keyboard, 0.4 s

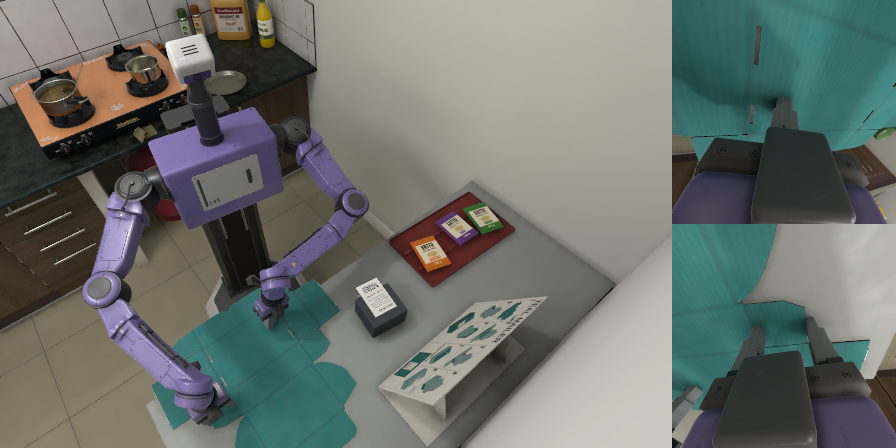R -324 1200 302, 5 100 3, -79 6 -61, 61. L -216 1200 557, -20 96 -18, -74 -27 -62, 0. Base. Camera 1215, 0 78 62, 100 1 0

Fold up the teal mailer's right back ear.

R> d2 r18 w1 x1
